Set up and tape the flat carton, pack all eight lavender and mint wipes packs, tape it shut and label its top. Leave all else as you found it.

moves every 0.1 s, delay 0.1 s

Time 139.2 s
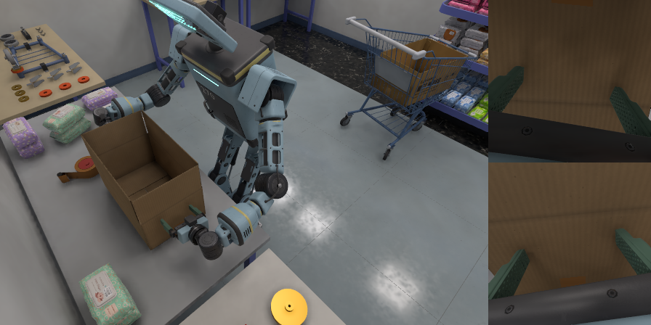C547 R357736494560524424424487436110e383727584 L436735401435523572424487436110e523716419

R493464508519501473500 L507465492523499477500e498481485
R495460505522501470500 L504461495526498474500e498480486
R497460505523502470495 L505461496527498472484e500482488
R500461506525505473500e486484510 L505461499523495471500
R503465506527508476495 L506464502519492470462
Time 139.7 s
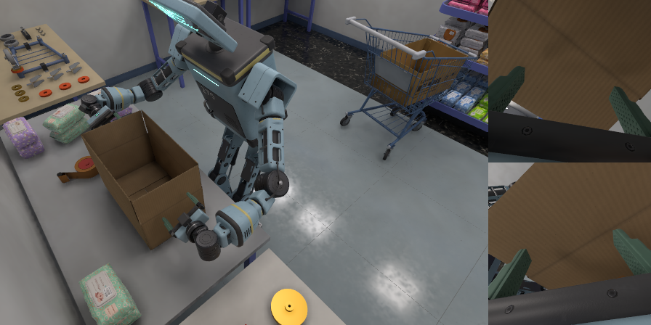C547 R355715498568520429431551448105e375719586 L439715398441520579438551441094e523706412

R505464507528512481500 L509464505514489470500
R508468508530514485495 L510468507510486468462
R510469509531515488500 L511469508508485467500
R510469510531515489495 L511469509506485467463
R511471509532515490500 L510471510505485467500
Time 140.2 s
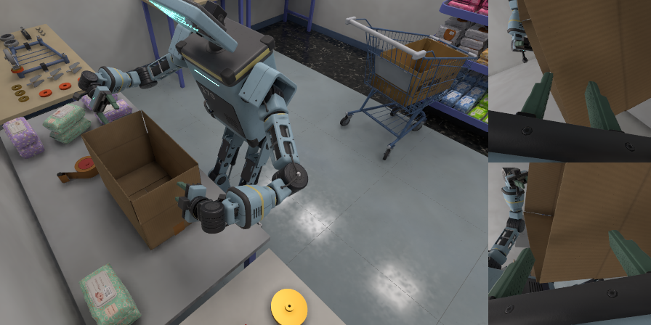C547 R359697502557543430444583505090e368706598 L444697402441543568496583444028e538692407

R513474504531514492495 L506474513503486469485
R519483492527511498500 L495484520498489473500
R524492479523508504495 L483493527493492477500
R526500471520506508500 L476500530489494481500
R526506469518504510495 L474506530487496484500
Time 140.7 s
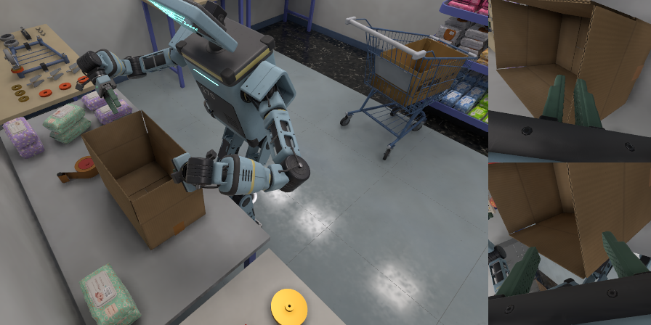C547 R370690496544574448450568554080e359692587 L439690414456573552545568442013e531682403

R519520478513503508500 L481520521490498488500
R508533491508502505495 L492534509493499493500e492505500
R496537506505500503500 L505535496496499496500e509506502
R486527517502500502495 L515526483498499498500
R476516527 L524518472
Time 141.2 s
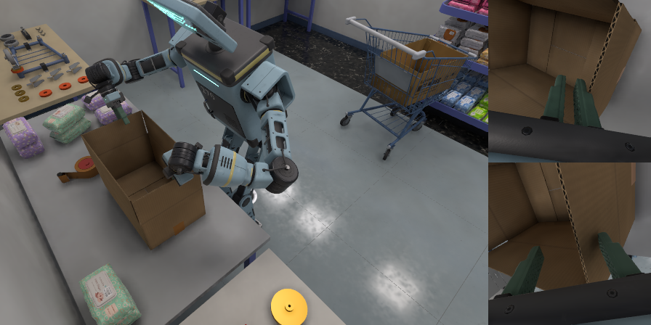C547 R371704495534585459445553565065e360693584 L439702415465585539554553435011e528682403

R470513533500500500495 L530520466
R469515534 L530526465
R472524532501500500495 L527530468501501499500
R475534528504500502500 L524537472498500497500
R479541522506500505495 L520544476495500495500
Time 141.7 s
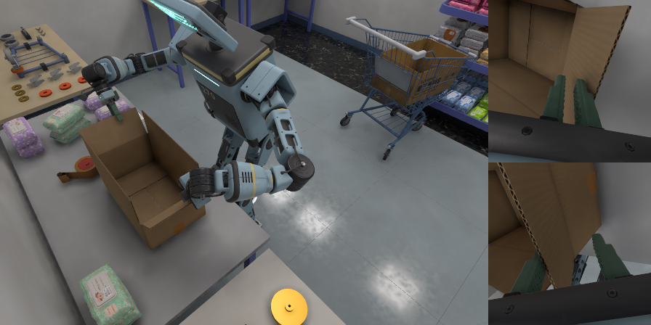C547 R357715511534586461445552565056e363693601 L452715399467586539555551435013e540683405

R485543516507500506500 L514543482493500494500
R492541510508500506495 L510538488492500493500
R497526505506500504500 L506525494
R500507501503500502495 L502507498
R502482497 L499482502e499491497
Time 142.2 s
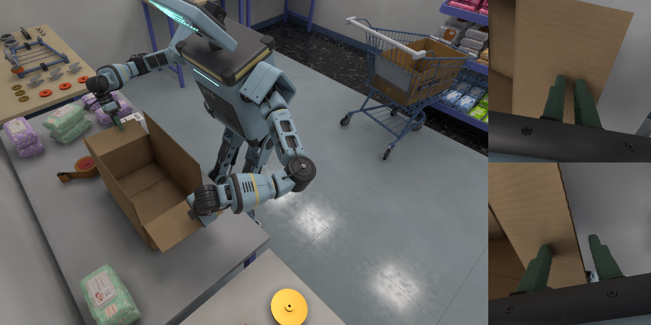C547 R353728516527591469441541570043e364696604 L456729394474591531559541430013e542686406

R505461493501500501495 L495460506
R510452488501500501500e489484482 L490452511499500499500
R513451485502500501500 L488453514498500498500
R511447487502500501500e488478475 L488450513
R509444493501498502529e488468482 L491447509498501499540
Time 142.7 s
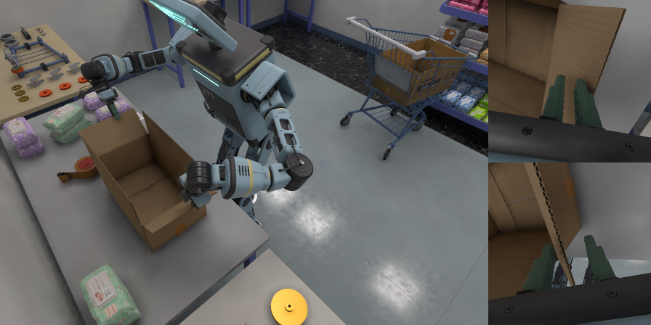C547 R358701510524593471440538570039e359687594 L451702400475593529560538429013e535679403

R503452510501491509500e491460501 L497452502491508500540
R498466527502483517540e497460519 L502462497485515500540e488480496
R495476539503476522540e502463530 L505473493479521499540e495475497
R494482545505472523536e506472533 L505481490475525498540e500476498
R494486546508472524500e509478534 L506486489474527497540e502478499
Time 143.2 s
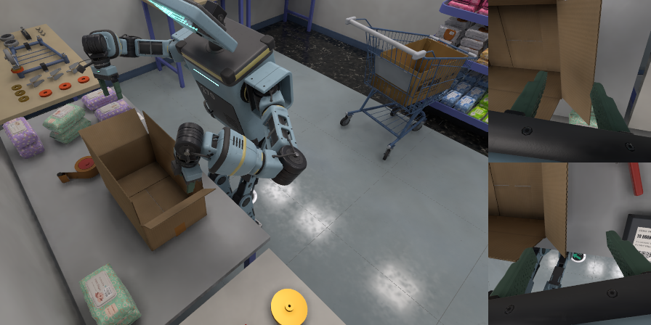C547 R357686525502598481412511546103e358668604 L452686398482598506535512407070e530667401

R494485542508474523500e511481532 L505484489476526496539e504476501
R497490526505484513500 L504490493486515497500e503483501
R499497509502494504500 L501497498495505499500
hold
hold
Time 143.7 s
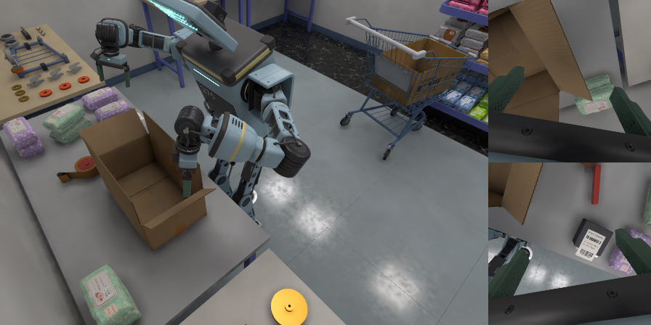C547 R356682537485598487403488522110e361663613 L454682395485598487511488401109e532661401

hold
hold
hold
hold
hold
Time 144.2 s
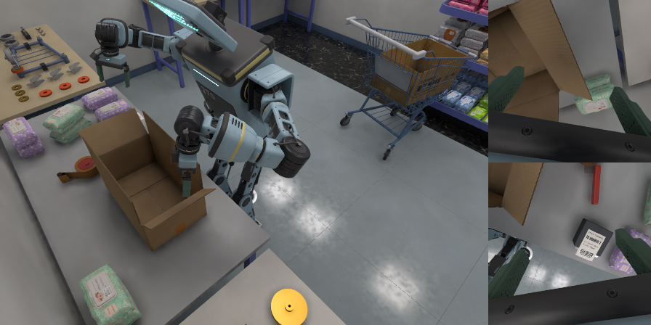C547 R356682537485598487403488522110e361663613 L454682395485598487511488401109e532661401

L500500501 B500499499
B501496497
B501492493
B502488489
B502484485
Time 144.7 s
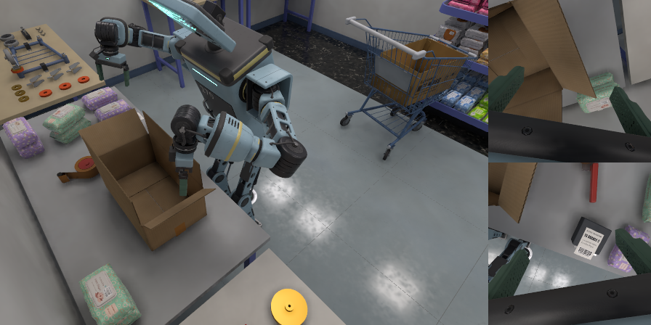C547 R353682543485598487404488524110e360663617 L447682398484598487508488401109e526661402

B503480482
B503477479
B503474477
B504471474
B504468472
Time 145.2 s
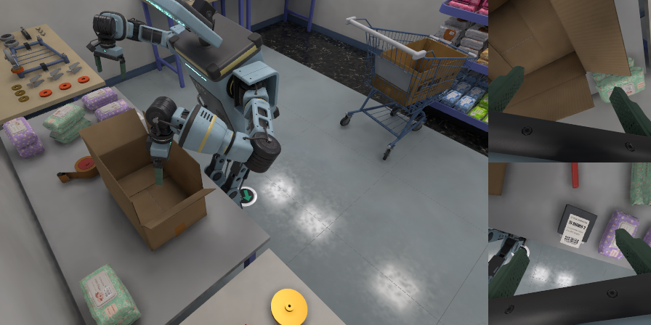C547 R344682561484598489406488532110e357663636 L427682410483598489501489401109e505661409

B504466470
B504464468
R500500501 B505463467
B505463466
B504463466
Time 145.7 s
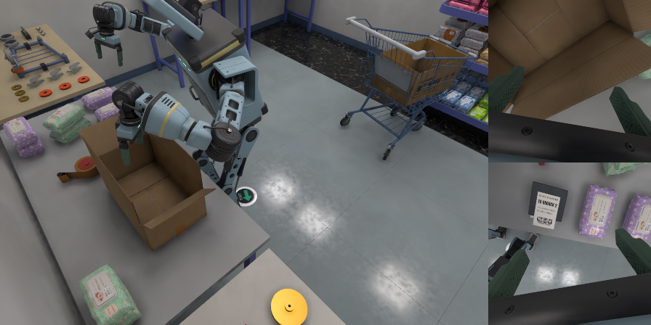C547 R334682593483598490411488543110e356663665 L397682432482598491489488401109e475661421

B504463466
B504463467
B505464468
B505465469
B504467470
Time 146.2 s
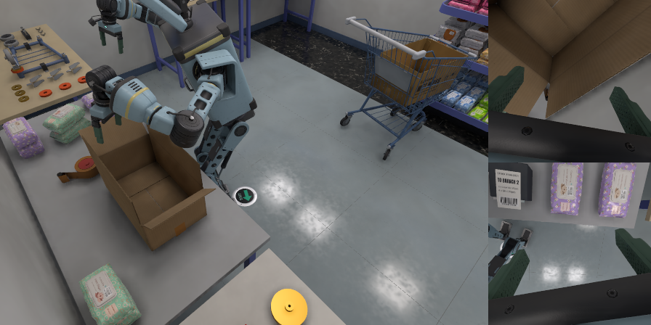C547 R327682626482598493417488554110e359663695 L370682459481598493476488404109e446661437

B503469472
B503472475
B503475478
B503479480
B503483484
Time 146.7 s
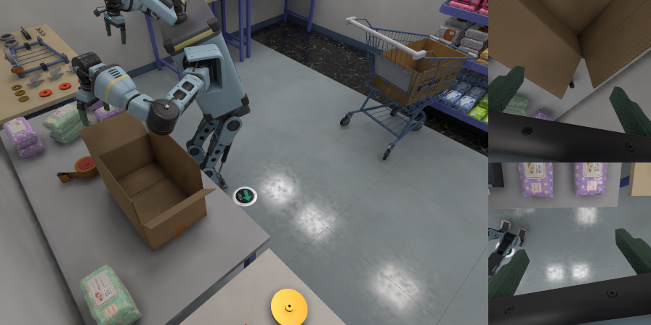C547 R325682650481598494422488562110e363663716 L352682480481598495467488406109e426661452

B502486487
B501490491
B501494494
B502497497
B506496494
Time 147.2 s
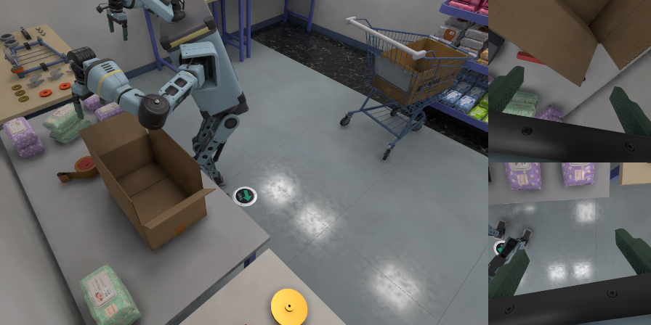C547 R325682659481598495424488564110e365663723 L347681488480598495464488407109e419661457

B514491486
B524485477
B533479468
B540473460
B546468453
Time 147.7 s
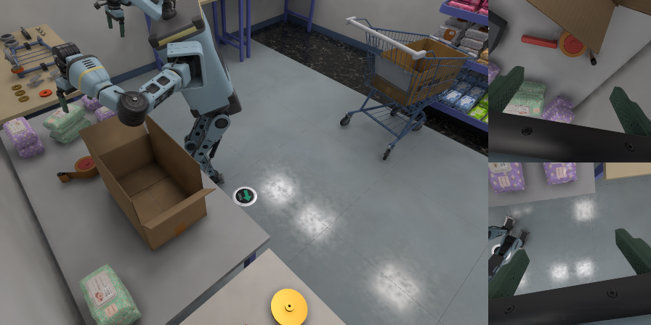C547 R316682675480598497431488571110e362663736 L321682503480598497455489411109e389661466

B550466449
B552464446
B553463445
B553463445
B551465448
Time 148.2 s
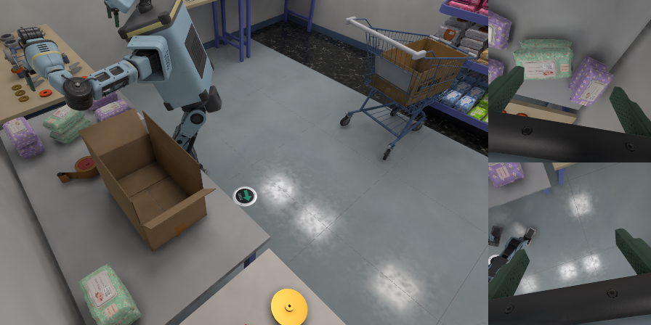C547 R301682718480598502449488585110e360663764 L267682549480598502437489424109e331661494

B547468451
B542472457
L502499499500500500500 B535476464
B527482472
B519488481
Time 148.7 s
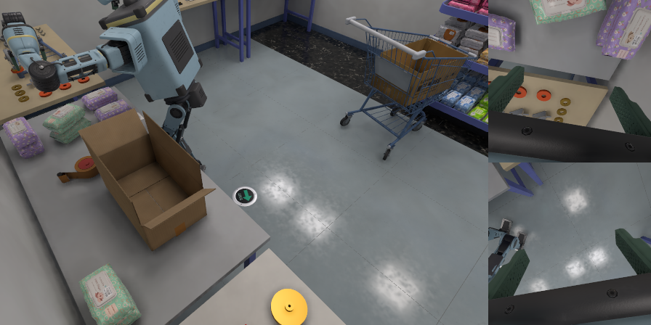C547 R297682746481598504461489591110e362663784 L239682584481598504426489433109e292660522

B510494490
hold
hold
hold
hold
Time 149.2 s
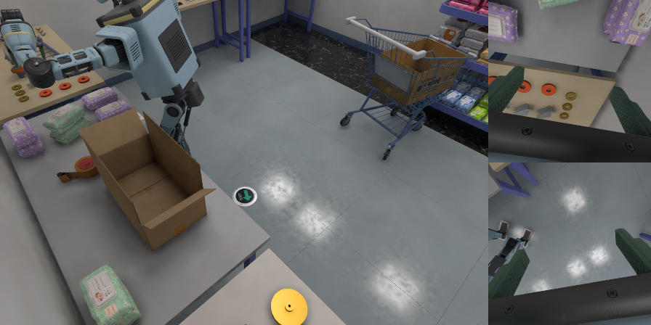C547 R297682747481598505462488592110e362663787 L238681585481598505426488434109e288660525

hold
hold
hold
L499503496
L490518477499500497500
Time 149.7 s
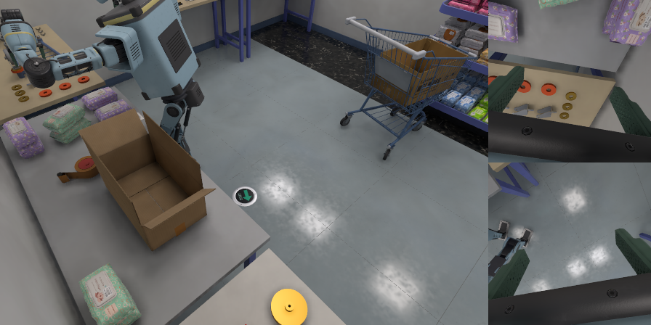C547 R297682747481598504462488592110e362663787 L237683584481598504425489434109e288661525

L481534455499499495500
L478541444499499494500
L478542443499500494500
L477541445499500495500
L477541445498499495500
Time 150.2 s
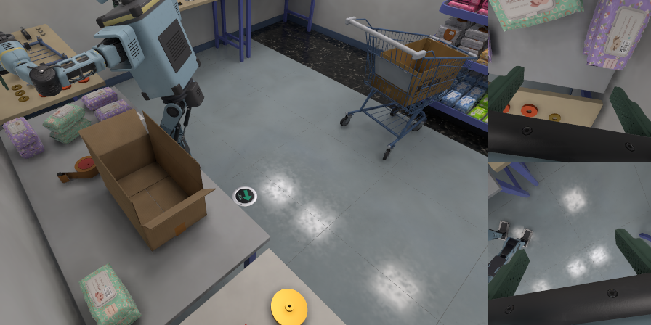C547 R297682747481598504462488592110e362663787 L226703557492600503425496434109e296667518

L478541446498499495500e498506502
L479542449498500495500e494506506
L484541461499500497500
L489543474499500498500
L492542486
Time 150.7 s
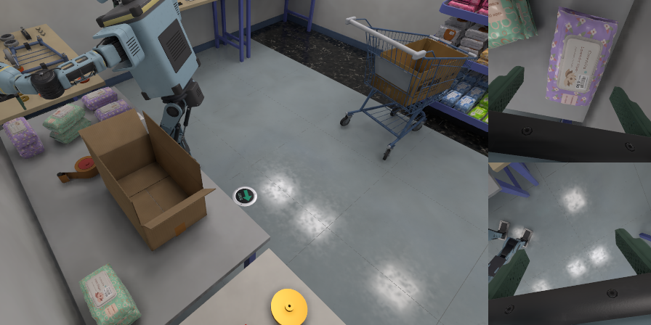C547 R297682747481598504462488592110e362663787 L217728532500600500425500433109e293672521

L495539492
L498524497
L499507499
hold
hold
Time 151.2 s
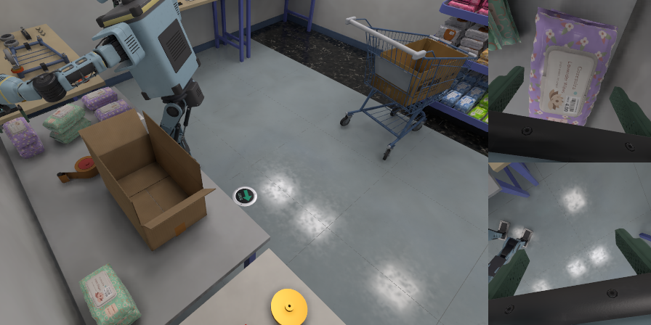C547 R297682747481598504462488592110e362663787 L216737531500600500425500433109e292676523

L500500501
hold
L497503506498499502500
L492508517495498505500
L492513519493498507500
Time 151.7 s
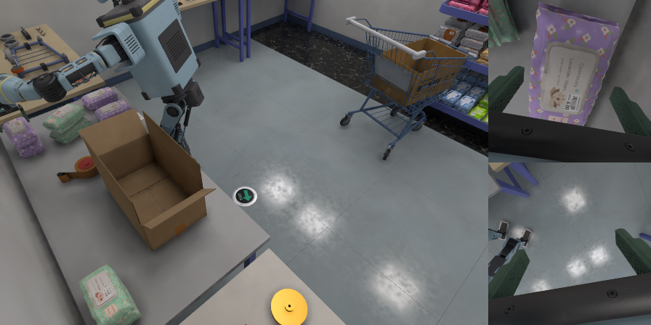C547 R297682747481598505462488592110e362663787 L214738534496600496426495432109e292677523

L496515511493499508500
L500514502493499507500
L500511499494500506500
L498509498496500504500
L495505495
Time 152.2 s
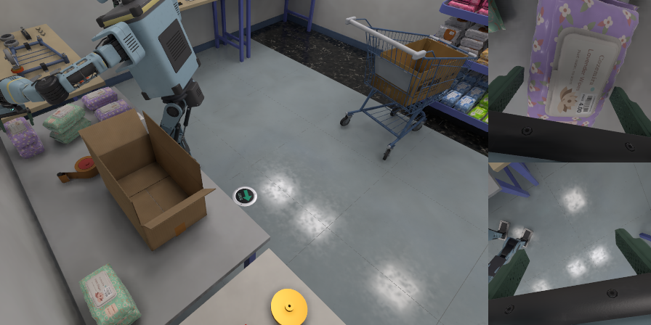C547 R297682747481598504462488592110e362663787 L213745537484598485429478433109e294679522

L494505494503500497500
L496507496509500491500
L498509498511500488500
L499509499511500488500
L500509500511500489500
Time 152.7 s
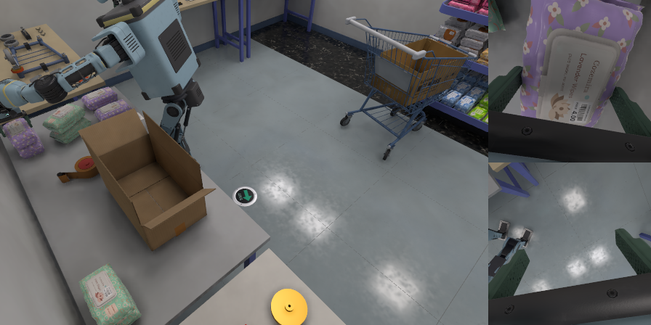C547 R297682747481598504462488592110e362663787 L211749535500600499427500431110e287682530

L500509501510500490500
L501508501509500491500
L503506503505500494500
L504504504500500499500
L504508502496500504500
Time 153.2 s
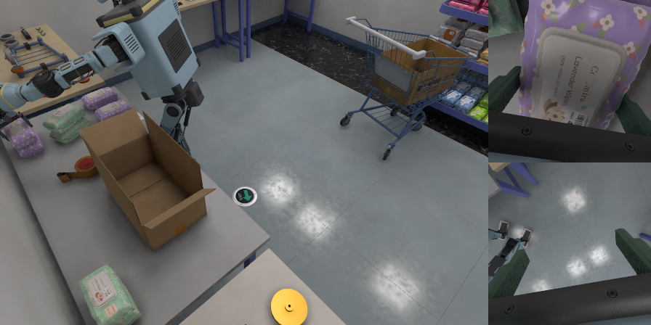C547 R297682747481598504462488592110e362663787 L212752536513599512428517433110e280684540

L504511501493500507500e518501474
L502512501492499508500e517499477
L501511501493499508495
L501508501496500504500
hold
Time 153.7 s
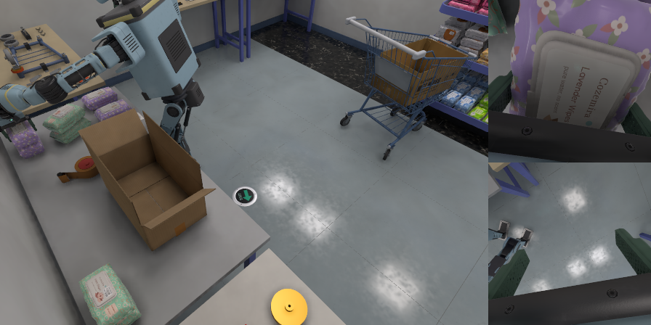C547 R297682747481598504462488592110e362663787 L212756537500600499427499432106e287684530

L501502499500500500495
L501502499
L501501499500500500495
hold
L500502499500500500495
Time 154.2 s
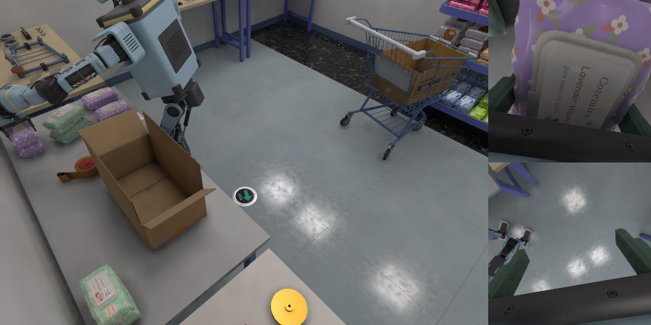C547 R297682747481598504462488592110e362663787 L213756537500600500427499432101e287684530

hold
hold
hold
L501488500500499500495
L501472501
L502453503
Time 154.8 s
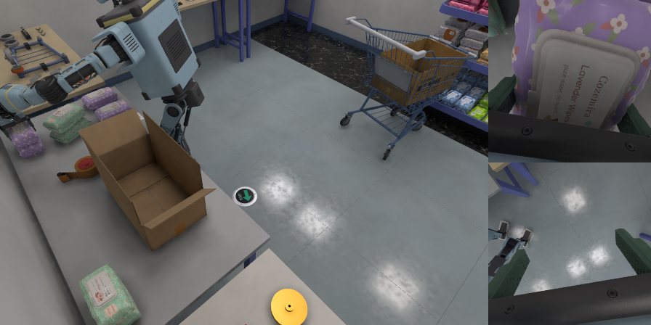C547 R297682747481598504462488592110e362663787 L213753537500600500427500431098e288682528

L504439507
L506432509500501500495
L507434511500502500500
L512442519500506501500e505478492
L518450530500512501500
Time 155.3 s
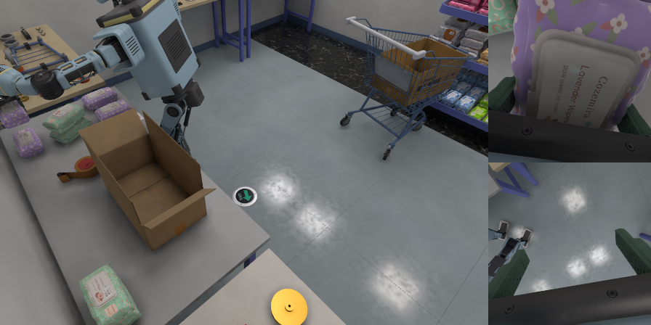C547 R297682747481598504462488592110e362663787 L215721541499600500426499433098e291670522

L525457542500520502500
L530464553500526504500
L533468556500528505500
L534469558499529504500
L533468558499529504500e490491509
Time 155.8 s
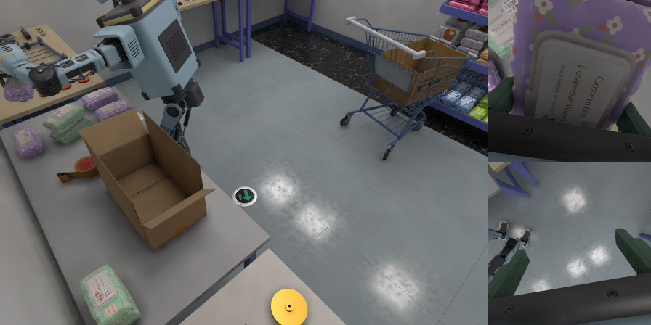C547 R297682747481598504462488592110e362663787 L231700567491600501405492470098e293666521

L533468559499530504500e485489514
L534469559498529505500e482488518
L531471555498527505500e481482521
L519480534499517503500e489485513
L507493512500506500500e496494505
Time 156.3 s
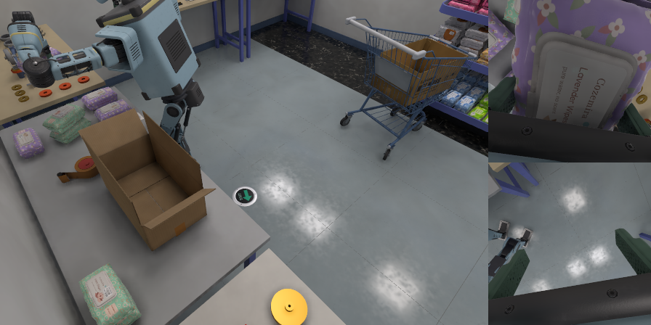C547 R297682747481598504462488592110e362663787 L248684597483599503404483522098e285658529

Le500498500
hold
hold
hold
hold
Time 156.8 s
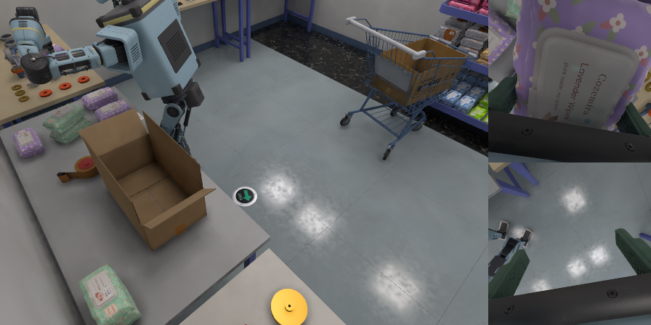C547 R297682747481598504462488592110e362663787 L248684598484599504404483523098e285658529

hold
hold
hold
hold
hold
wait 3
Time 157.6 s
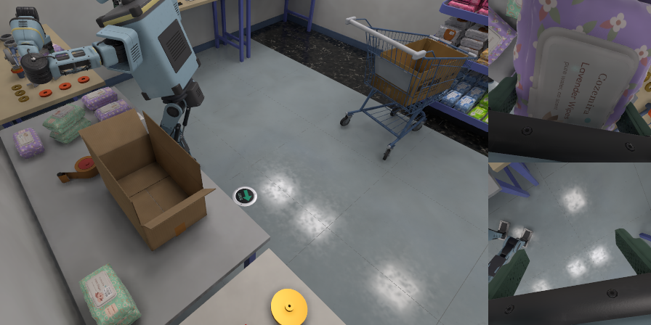C547 R297682747481598504462488592110e362663787 L248684598484599504404483523098e285658529

B498500505
B495498514
B491497525
B487496534
B484495543
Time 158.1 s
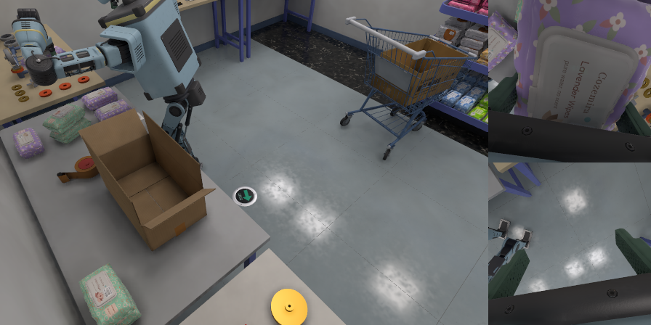C547 R293682742481598503456488589110e356663786 L255684590484599503403483517098e296658524

B481493551
B478492559
B477492565
B475491570
B473490574
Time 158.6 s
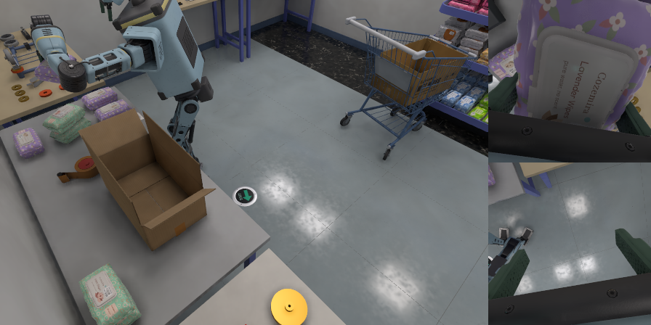C547 R285682723480598499436488576110e336663780 L283684566483599499402483494098e338658511

B472489578
B472489580
B472489579
B472490577
B472490575
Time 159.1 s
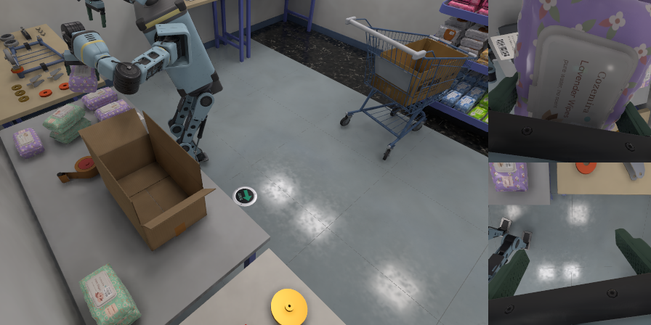C547 R281682696482598493417488554110e312663766 L326684546484599494408483465098e395658510

B474490572
B476491568
L499499501 B478492562
B480493554
B483494547
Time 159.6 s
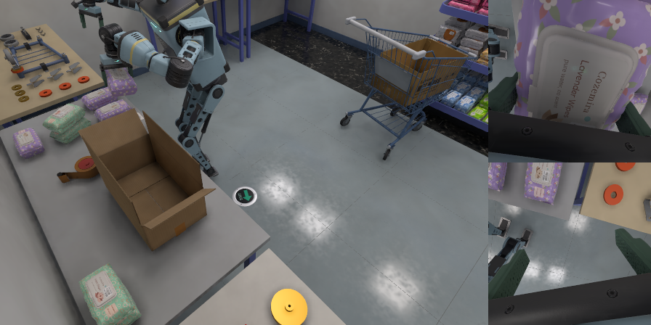C547 R285682673484598488405488530110e297663749 L367684539486599490421483442098e440658522

B486495538
B490497529
B493498519
B497499509
B500499505
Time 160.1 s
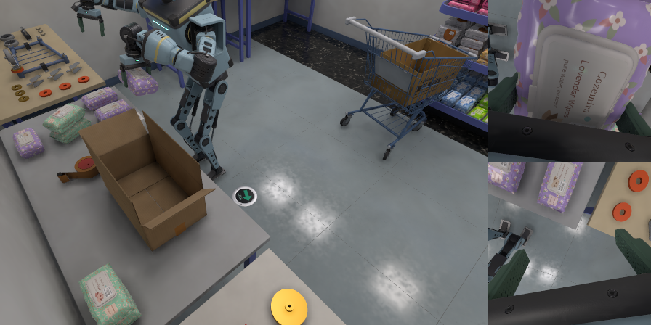C547 R287682666485598487403488522110e292663742 L380684539487599489426483435098e457658529

B504499510
B508498521
B512497531
B515497540
B518496549
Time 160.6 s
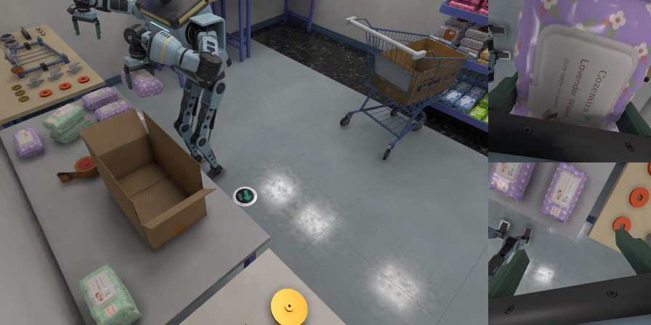C547 R283682652486598486402488513110e282663728 L387684534488599488432483429098e464658531

B520495557
B523495563
B526495569
B527494573
B528494577
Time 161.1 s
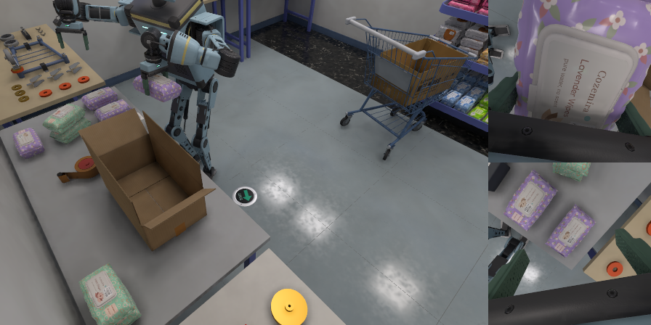C547 R279682612490598483401488489110e259663685 L409684524492599485451483414098e485658540

B529494578
B530494580
B529494579
B528495576
B528495574
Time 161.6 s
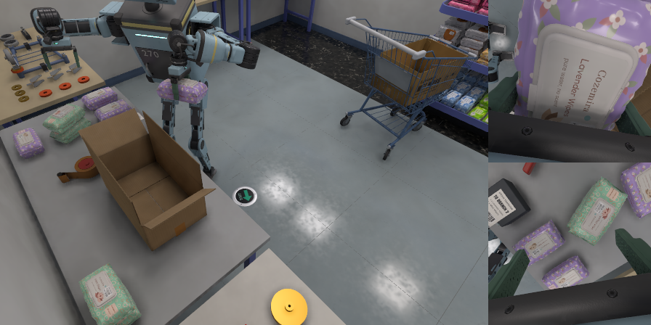C547 R288682564496598481409489460110e247663628 L438684519496599484479483404098e506658557

L501498501500500500505 B526495569
B523495564
B521495557
B518495550
B515496542
